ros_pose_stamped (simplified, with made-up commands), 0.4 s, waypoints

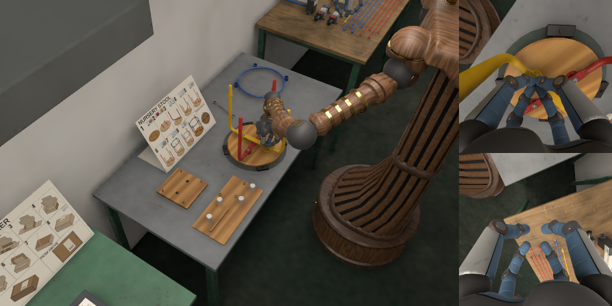R 539 -486 388, 0 0 -100, 43 -90 0, 40, tips 0 -30 179, 30 0 179, 0 30 179, -29 0 178. L 542 346 71, 0 0 -100, -3 100 0, 7, tips 0 13 180, 13 0 179, 0 -13 179, -13 0 179. Base. Camera -42 1617 1579, 35 -55 -75, -84 -54 1
right_pose: {position: {x: 0.5393, y: -0.4862, z: 0.3885}, orientation: {x: -0.975, y: -0.221, z: 0.001, w: 0.001}}
right_gripper: {position: 0.0399}
right_thumb: {thumb_x: 0.0000, thumb_y: -0.0298, thumb_z: 0.1786}
right_index: {index_x: 0.0300, index_y: -0.0002, index_z: 0.1787}
right_middle: {middle_x: -0.0001, middle_y: 0.0297, middle_z: 0.1785}
right_ring: {ring_x: -0.0293, ring_y: -0.0001, ring_z: 0.1785}
left_pose: {position: {x: 0.5419, y: 0.3463, z: 0.0713}, orientation: {x: 0.016, y: -1.000, z: 0.001, w: 0.001}}
left_gripper: {position: 0.0066}
left_thumb: {thumb_x: 0.0000, thumb_y: 0.0130, thumb_z: 0.1796}
left_index: {index_x: 0.0130, index_y: 0.0000, index_z: 0.1794}
left_middle: {middle_x: -0.0001, middle_y: -0.0132, middle_z: 0.1792}
left_ring: {ring_x: -0.0129, ring_y: 0.0000, ring_z: 0.1793}
base: {forward: 0.0000, left: 0.0000, turn_left: 0.000}

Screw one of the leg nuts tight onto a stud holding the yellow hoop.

right_pose: {position: {x: 0.5394, y: -0.4863, z: 0.3883}, orientation: {x: -0.975, y: -0.221, z: 0.000, w: 0.001}}
right_gripper: {position: 0.0400}
right_index: {index_x: 0.0301, index_y: -0.0002, index_z: 0.1787}
right_middle: {middle_x: -0.0001, middle_y: 0.0298, middle_z: 0.1785}
right_ring: {ring_x: -0.0294, ring_y: -0.0001, ring_z: 0.1784}
left_pose: {position: {x: 0.5419, y: 0.3463, z: 0.0642}, orientation: {x: -0.060, y: -0.998, z: 0.001, w: 0.002}}
left_gripper: {position: 0.0042}
left_thumb: {thumb_x: 0.0000, thumb_y: 0.0116, thumb_z: 0.1786}
left_index: {index_x: 0.0122, index_y: -0.0001, index_z: 0.1781}
left_middle: {middle_x: -0.0006, middle_y: -0.0125, middle_z: 0.1788}
left_ring: {ring_x: -0.0119, ring_y: 0.0000, ring_z: 0.1795}
base: {forward: 0.0000, left: 0.0002, turn_left: 0.000}
